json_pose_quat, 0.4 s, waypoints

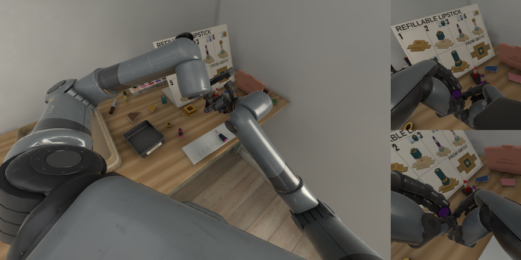R 518 124 95, -11 77 -63, 97 -5 -23, 6, tips 16 31 123, 25 61 125, 6 45 64, -14 43 57. L 516 128 147, 31 -31 -90, -75 -66 -3, 16, tips 17 -30 123, 25 -63 124, 6 -63 125, -13 -40 66. Base. Head 22 54. Camera 118 27 491, 55 22 -81, 37 -93 0
{"right": {"position": [0.518, 0.124, 0.095], "rotation": [0.363, -0.687, -0.586, -0.231], "gripper": 0.006, "thumb": [0.016, 0.031, 0.123], "index": [0.025, 0.061, 0.125], "middle": [0.006, 0.045, 0.064], "ring": [-0.014, 0.043, 0.057]}, "left": {"position": [0.516, 0.128, 0.147], "rotation": [0.079, 0.887, -0.403, 0.212], "gripper": 0.016, "thumb": [0.017, -0.030, 0.123], "index": [0.025, -0.063, 0.124], "middle": [0.006, -0.063, 0.125], "ring": [-0.013, -0.040, 0.066]}, "base": [0.000, 0.000, 0.000], "head": [0.377, 0.943]}

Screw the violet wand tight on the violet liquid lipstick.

{"right": {"position": [0.521, 0.125, 0.094], "rotation": [0.402, -0.544, -0.723, -0.142], "gripper": 0.000, "thumb": [0.020, 0.044, 0.119], "index": [0.024, 0.048, 0.120], "middle": [0.006, 0.044, 0.064], "ring": [-0.013, 0.043, 0.057]}, "left": {"position": [0.517, 0.128, 0.145], "rotation": [0.123, 0.777, -0.589, 0.185], "gripper": 0.000, "thumb": [0.018, -0.049, 0.117], "index": [0.024, -0.054, 0.121], "middle": [0.006, -0.053, 0.120], "ring": [-0.013, -0.040, 0.061]}, "head": [0.378, 0.943]}
